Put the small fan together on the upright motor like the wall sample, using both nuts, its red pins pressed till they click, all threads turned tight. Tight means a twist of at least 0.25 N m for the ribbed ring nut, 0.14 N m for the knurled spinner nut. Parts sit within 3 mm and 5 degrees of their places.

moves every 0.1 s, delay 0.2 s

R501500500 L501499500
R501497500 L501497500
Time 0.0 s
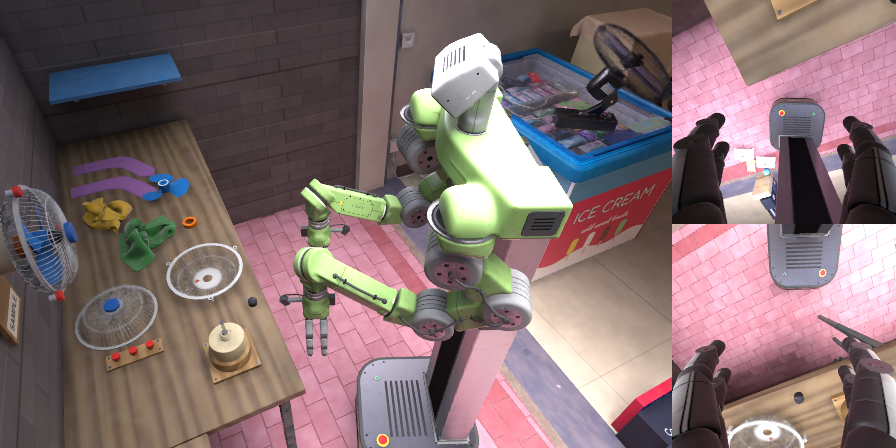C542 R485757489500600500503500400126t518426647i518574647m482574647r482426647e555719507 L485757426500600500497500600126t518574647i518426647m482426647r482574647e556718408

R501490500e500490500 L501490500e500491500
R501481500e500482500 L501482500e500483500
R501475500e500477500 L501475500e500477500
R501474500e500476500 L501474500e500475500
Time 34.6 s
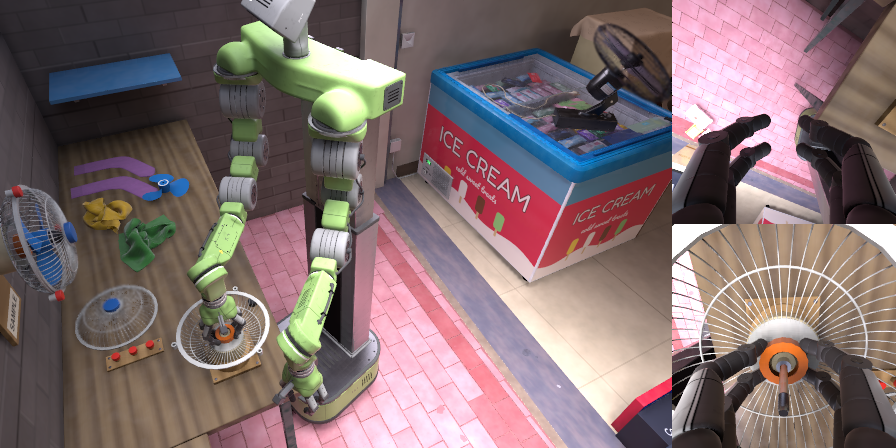C542 R420769428500600500401500487034t519475646i518525646m482526646r482473646e426706505 L479768381500600500422500562030t518523647i518477647m482477646r482523647e494711456

R500499502499557500500
R500499501500557500500
R500499501501556500500
R500499501500556500500
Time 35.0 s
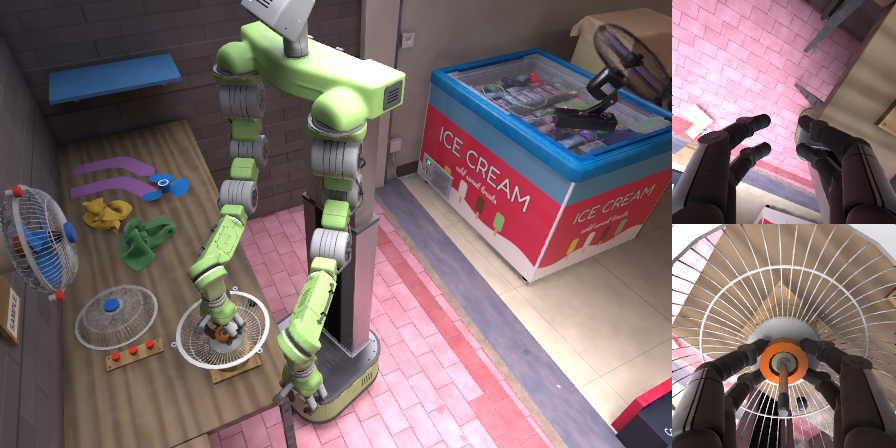C542 R420769428500600500423500564034t519475646i518525646m482526646r482474646e426709505 L479768381500600500422500562030t518523647i518477647m482477646r482523647e494711456

R501499501500556500500
R501499501500557500500
R501499501500557500500
R501499501500557501500
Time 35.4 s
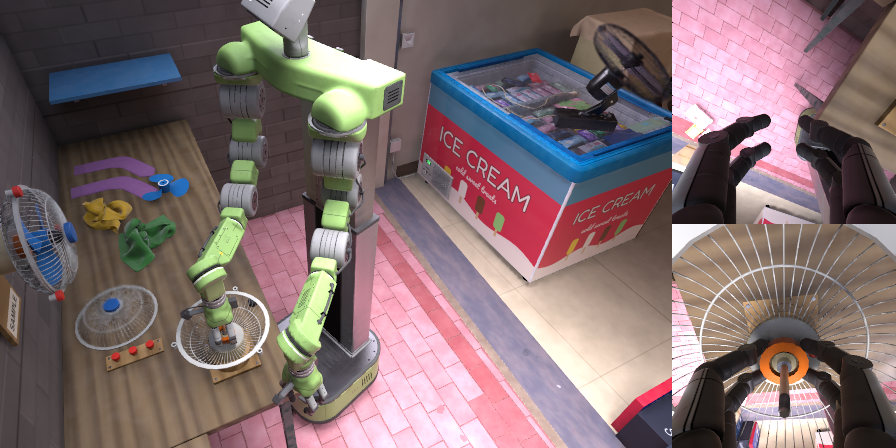C542 R420769428500600500484500599034t519476646i518526646m482526646r482474646e426712505 L479768381500600500422500562030t518523647i518477647m482477646r482523647e494711456

R501499501500556500500
R501499501500557500500
R501499501500557500500
R501499501500557500500
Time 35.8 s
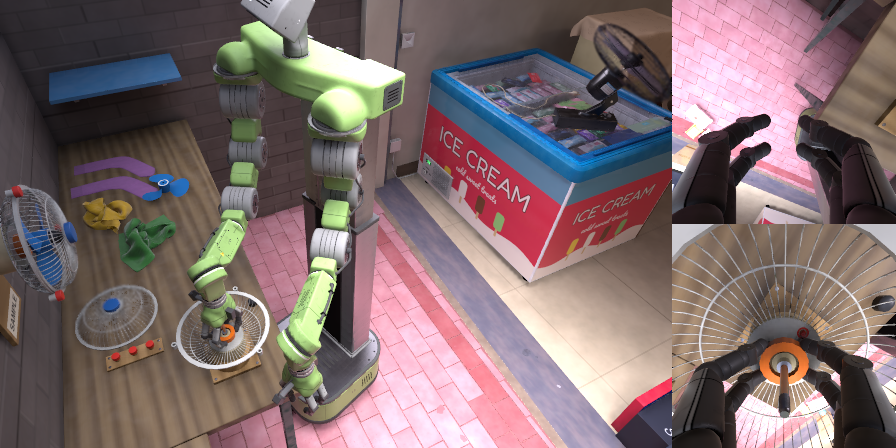C542 R420769428500600500562500579034t519476646i518525646m482526646r482474646e426714505 L479768381500600500422500562030t518523647i518477647m482477646r482523647e494711456

R501499500500557500500
R501499500500557500500
R501499500500557500500
R500499500499556500500
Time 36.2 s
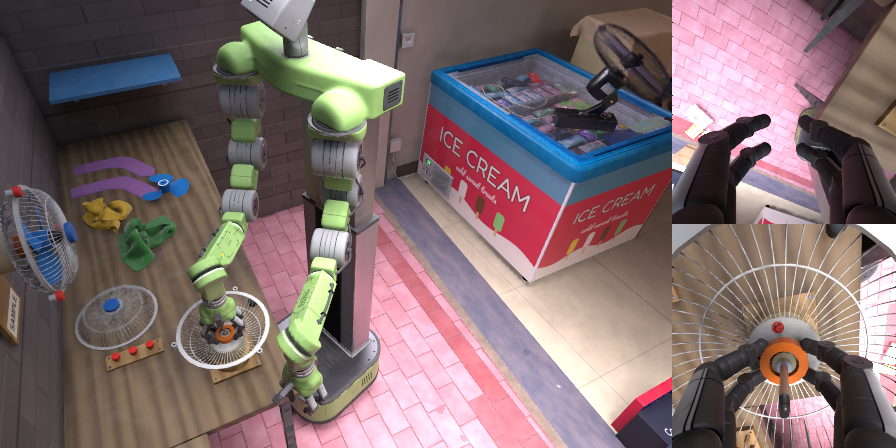C542 R420769429500600501600500508034t519476646i518525646m482526646r482474646e426717504 L479767381500600500422500562030t518523647i518477647m482477646r482523647e494711456

R500499500499557500500
R501499500500557500500
R502501503500558499500m501485495r501515495
R503502504500558499500t501518494i500479493m500489496r500512496
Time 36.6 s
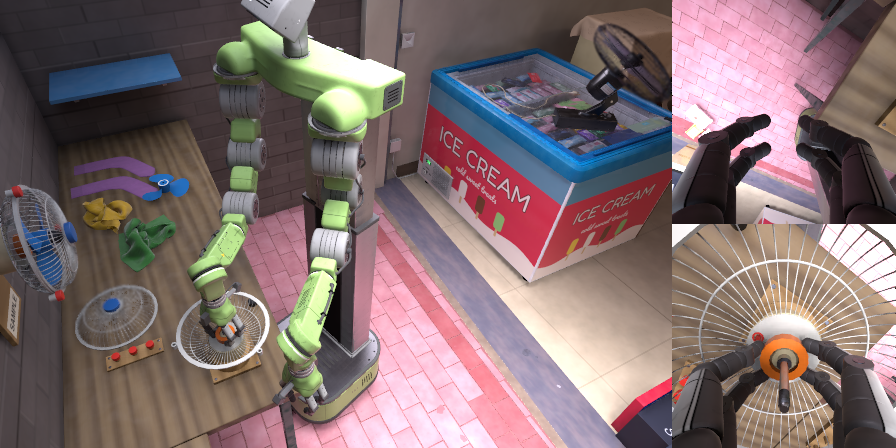C542 R420768428499600500574501433041t518471647i518527647m482522645r482477645e426718504 L479768381500600500422500562030t518523647i518477647m482477646r482523647e494711456

R503501503500558499500
R503501502500557499500t499515495
R504501501499557499500
R504501501499553500500t500512497i500485496m500491498r500510498
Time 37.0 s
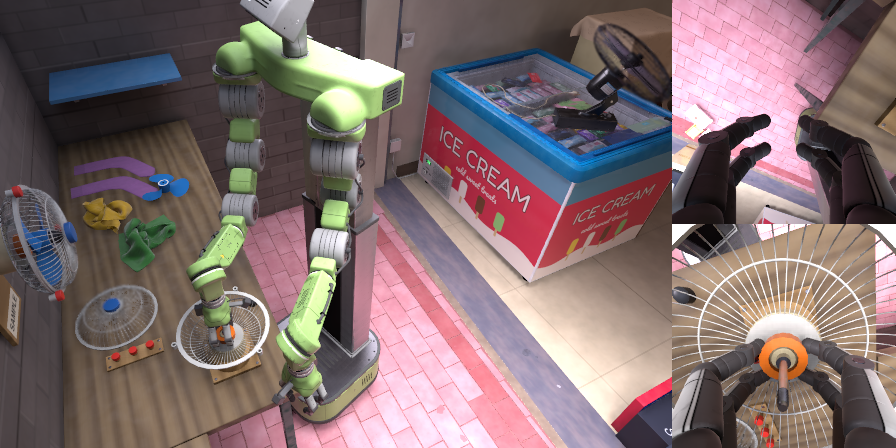C542 R419769428500600500500500400039t519472646i518527646m482522645r482477645e426720504 L479767381500600500422500562030t518523647i518477647m482477646r482523647e494711456

R504501500500534500500t500504499i500495499m500497499r500504499
Rt501500500i500501500m500501500r500499500
Rt500499500i500501500m500501500r500499500
Rt500499500i500502500m500502500r500499500
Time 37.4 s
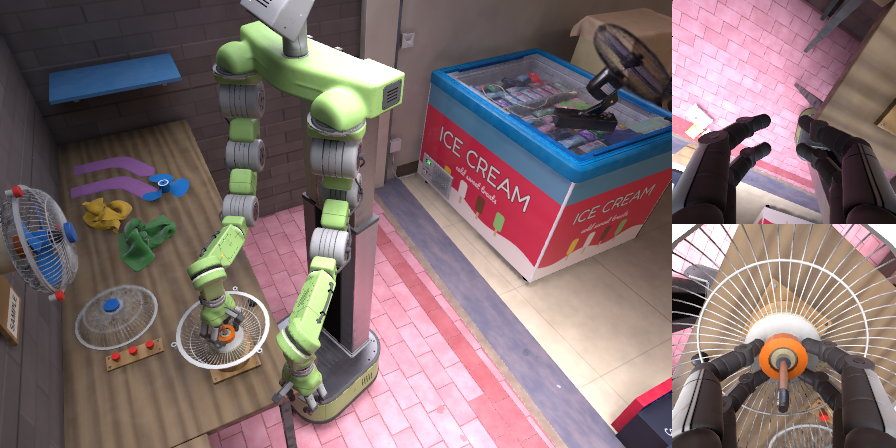C542 R419769429499600500451500413041t519471646i518528647m482523645r482475645e426721504 L479767381500600500422500562030t518523647i518477647m482477646r482523647e494711456

Rt500498500i500502500m500502500r500499500
R502500501t500496500i500504500m500503500r500498500
Rt500497500m500503500
Rt500499500
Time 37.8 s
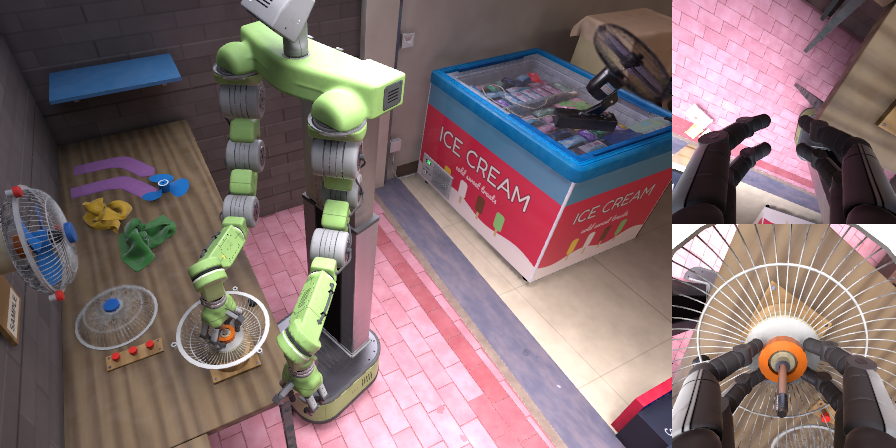C542 R420769428500600500451500413046t519468646i518530647m482527645r482471646e426721504 L479768381500600500422500562030t518523647i518477647m482477646r482523647e494711456

Rr500501500
R500500501500496500500
R500500501500477500500r500502500
R500499502500457500500m500499500
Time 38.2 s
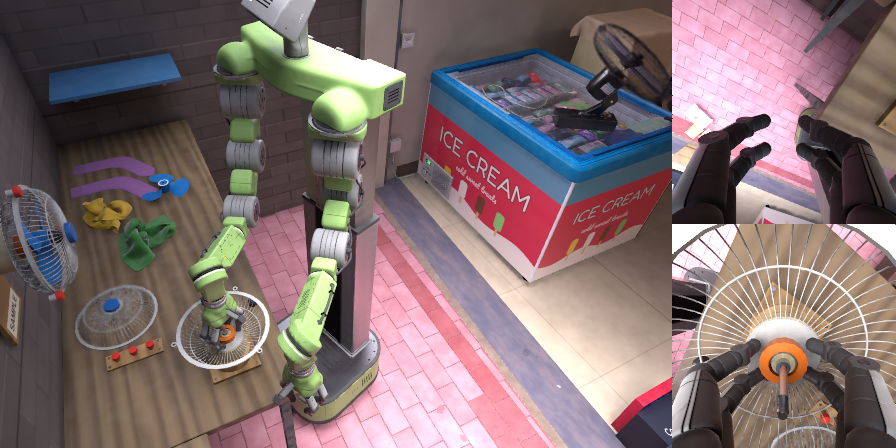C542 R420769428500600500456500410049t519467646i518532647m482529645r482470646e426721504 L479768381500600500422500562030t518523647i518477647m482477646r482523647e494711456

R500499502500446499500r500503499
R497499501499443500500
R491499501499442501500m500496499r500509498
R485499499498441502500m500495499r500513498
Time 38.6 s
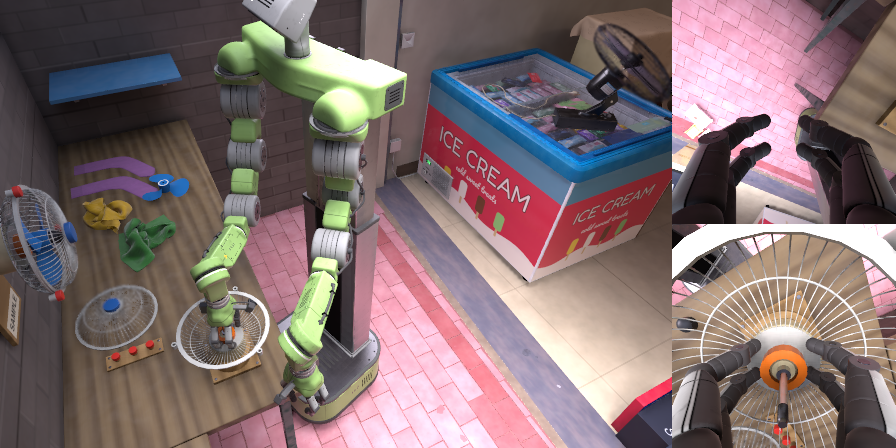C542 R425769429503600501530500404049t519467646i518532647m482531646r482461646e427720504 L480767381499600500422499562030t518523647i518477647m482477646r482523647e494711456

R479499494497440502500m500496499r500516498
R474499487496438503500m500498500r500517498
R492504492500508500500m500501500r500518497 B500500500
Ri500501500r500513498
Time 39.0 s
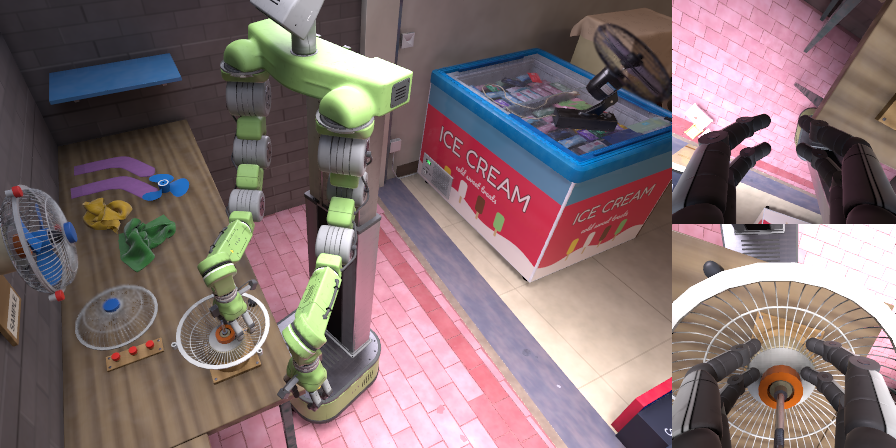C542 R423767431500600500584500445049t519467646i518533647m482531646r482466646e426718504 L480766383499600500422500562030t518523647i518477647m482477646r482523647e494711456

hold
Rm500496500r500512499
Rr500514498
hold
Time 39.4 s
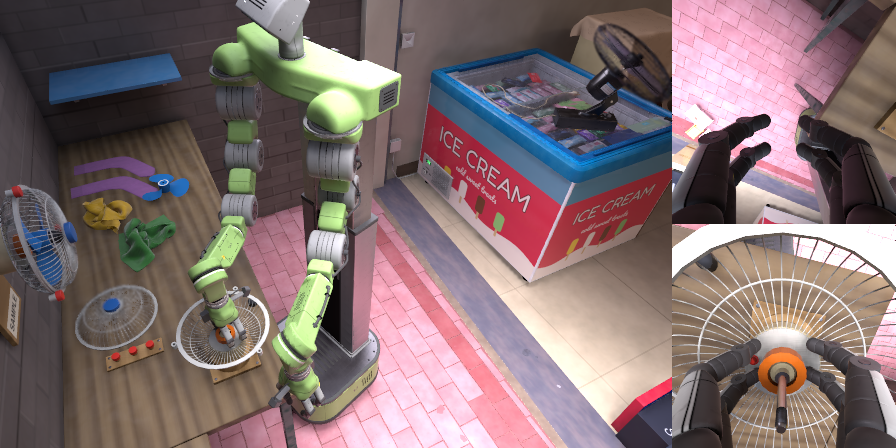C542 R424769431503600503564500423050t519467646i518533646m482530645r482466646e427720505 L479768381500600500422500562030t518523647i518477647m482477646r482523647e494711456

R504503503501501498500r500515497
Rm500496499r500516497
R505501503t500497500i500503500m500502500r500512499
R505498503m500503500r500511499
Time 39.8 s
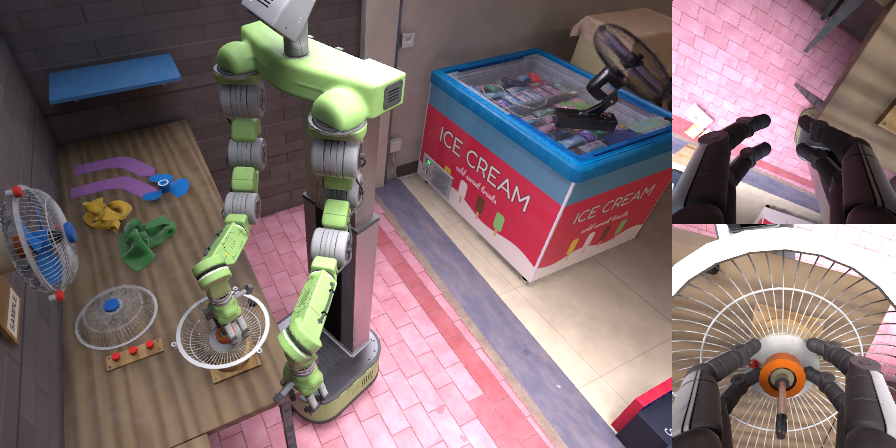C542 R424769431503600503564500424050t519467646i518533647m482530646r482467645e427720505 L479768381500600500422500562030t518523647i518477647m482477646r482523647e494711456

R504495502500499499500m500504501r500510500
R501494500499494500500t499499500m500504501r500509499
R497494498498487501500r500510499
R494495496498479502500r500510498
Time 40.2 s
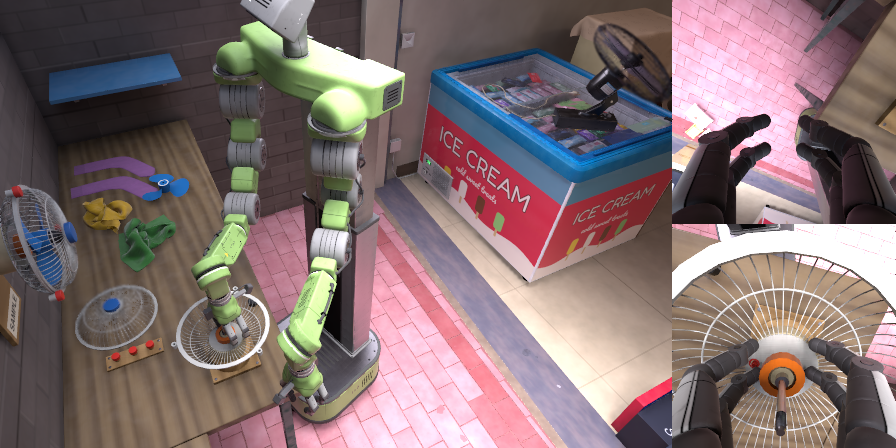C542 R424768431503600503569500428055t519465646i518536646m482535646r482465647e427719505 L479767381500600500422500562030t518523647i518477647m482477646r482523647e494711457

R494497495498468502500
R497498497498456501500
R500499500499448500500
R502499501500444500500
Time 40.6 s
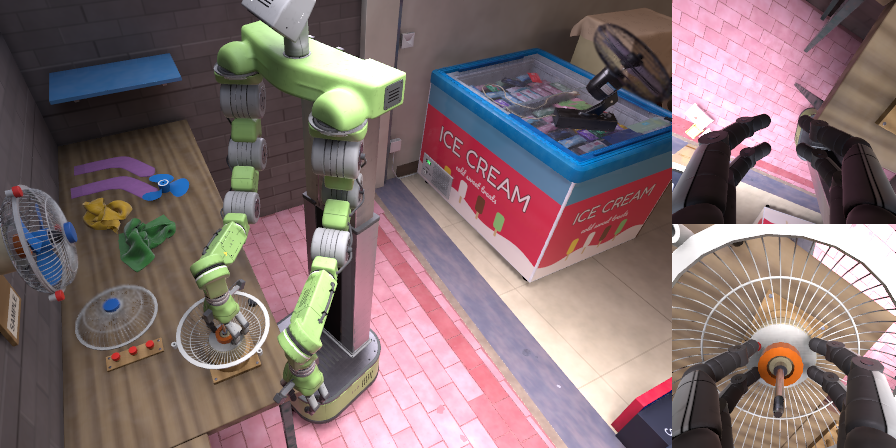C542 R422768429501600501593500462055t518465646i518536646m482535647r482465647e427718505 L479768381500600500422500562030t518523647i518477647m482477646r482523647e494711456

R502499502500444500500r500508498
R502499503500444500500
R502499503500444500500
R502499503500444500500r500506499
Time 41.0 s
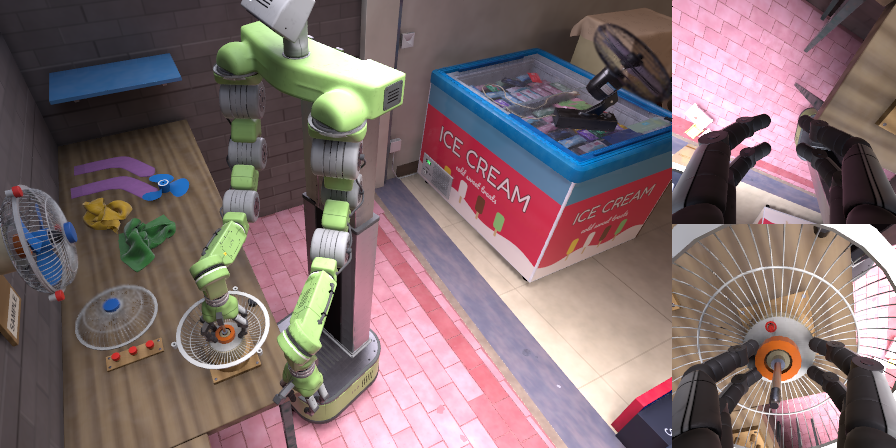C542 R422767429500600501591500541055t518465646i518536646m482535647r482467646e427716505 L479768381500600500422500562030t518523647i518477647m482477646r482523647e494711457

R501500503500444500500
R501500502500444500500r500504500
R501500502500444500500r500502500
R501499502500444499500r500496501
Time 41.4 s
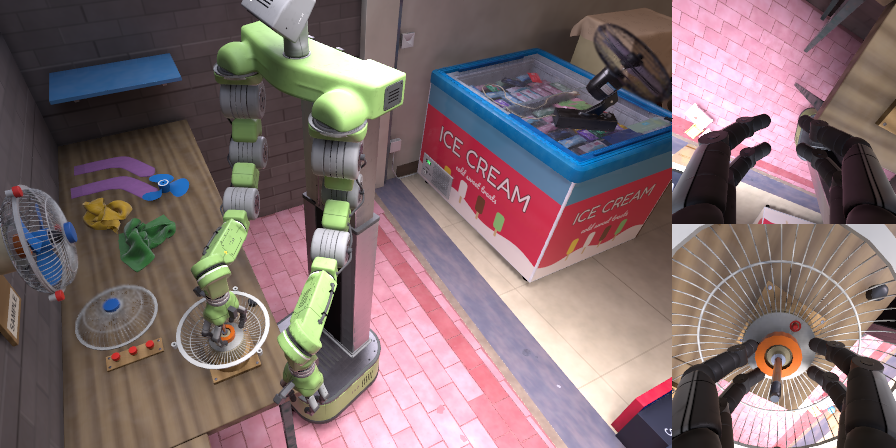C542 R422767429499600501533500594056t518464646i518536646m482535647r482471646e427714505 L479768381500600500422500562030t518523647i518477647m482477646r482523647e494711457

R500499502500444500500r500493501
R499499502500445500500
R500500502500445500500r500496500
R500499501499444500500
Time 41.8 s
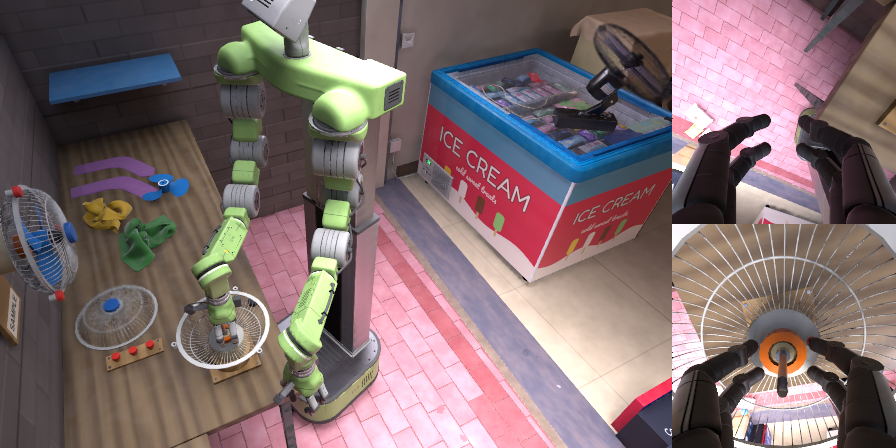C542 R422767429499600500454499589056t518464646i518536646m482535647r482466647e427712506 L479768381500600500422500562030t518523647i518477647m482477646r482523647e494711456

R500499501500444500500
R500499501500444500500
R500499501500445500500
R500500502500445500500
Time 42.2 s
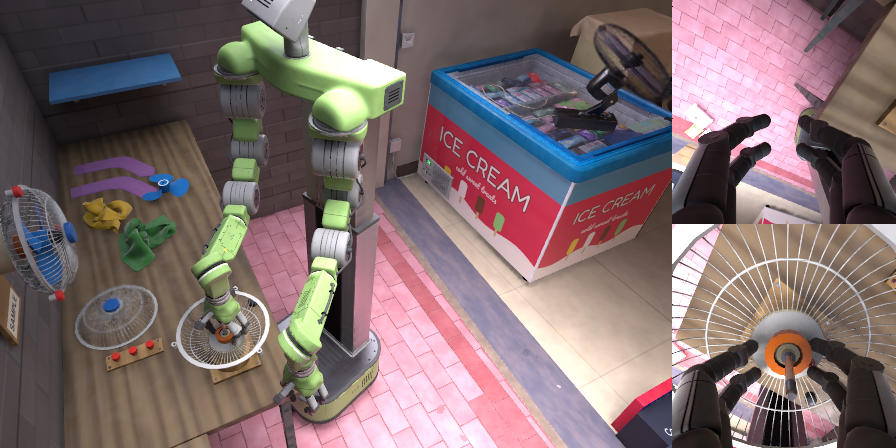C542 R422767429499600499402499518057t518464646i518537647m482535647r482464646e427709507 L479768381500600500422500562030t518523647i518477647m482477646r482523647e494711456

R501499502500455499500
R501499502500476499500
R500499501500493500500i500498500
hold
